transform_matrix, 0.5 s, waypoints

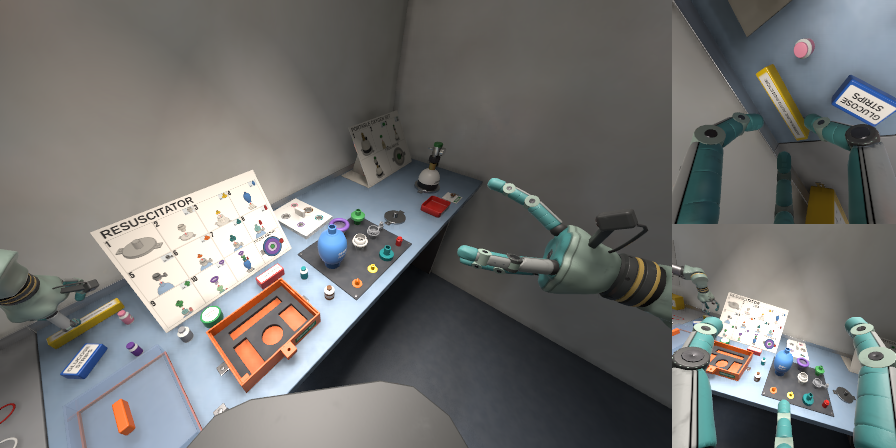R 360 -266 366, 69 72 -7, 69 -68 -25, 142, tips 0 -82 147, 71 41 147, -71 41 147. L 493 586 96, 29 25 -92, -65 -66 -38, 54, tips 0 35 147, 30 -18 147, -30 -17 147. Base. Camera 108 -10 616, 77 -10 -63, -12 -99 0
right matrix: 0.228 0.686 0.691 0.360 -0.123 -0.684 0.719 -0.266 0.966 -0.249 -0.071 0.366; gripper: 0.142; thumb: 0.000 -0.082 0.147; index: 0.071 0.041 0.147; middle: -0.071 0.041 0.147
left matrix: 0.702 -0.650 0.291 0.493 -0.712 -0.657 0.250 0.586 0.029 -0.382 -0.924 0.096; gripper: 0.054; thumb: 0.000 0.035 0.147; index: 0.030 -0.018 0.147; middle: -0.030 -0.017 0.147
base: 0.000 0.000 0.000

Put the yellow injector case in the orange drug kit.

right matrix: 0.227 0.686 0.691 0.360 -0.124 -0.684 0.719 -0.266 0.966 -0.249 -0.070 0.366
left matrix: 0.708 -0.689 0.155 0.519 -0.706 -0.690 0.159 0.613 -0.003 -0.222 -0.975 0.056; gripper: 0.053; index: 0.030 -0.017 0.147; middle: -0.030 -0.018 0.147
